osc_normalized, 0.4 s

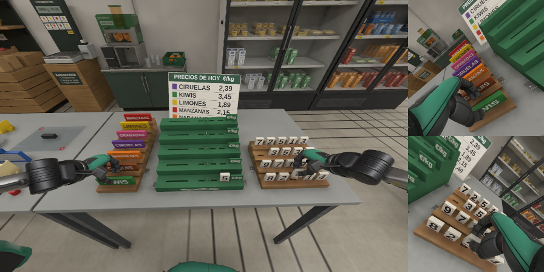R 462 -318 87, 7 3 -100, 99 10 7, 7, tips 15 36 124, 24 58 125, 6 59 124, -10 40 60, -21 40 54. L 371 384 84, 7 0 -100, -99 -14 -7, 27, tips 15 -26 125, 24 -68 125, 6 -68 125, -10 -40 66, -22 -40 60. Base. Head 6 38. Camera 116 9 544, 74 8 -67, 11 -99 -1

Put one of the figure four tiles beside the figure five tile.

[-0.036, 0.328, 0.292, 0.013, -0.001, -0.001, 1.00, -0.002, -0.002, 0.006, 0.000, 0.000, 0.000, 0.000, 0.000, 0.000, 0.001, 0.008, -0.018, -0.004, 0.003, -0.013, 0.000, 0.000, 0.000, 0.000, 0.000, 0.000, 0.42, 0.000, 0.000, 0.000, 0.000, 0.000, 0.000, 0.000, 0.000, 0.000, 0.000, 0.000, 0.000, 0.000, 0.000, 0.000, 0.000, 0.000, 0.000, 0.000, 0.000]
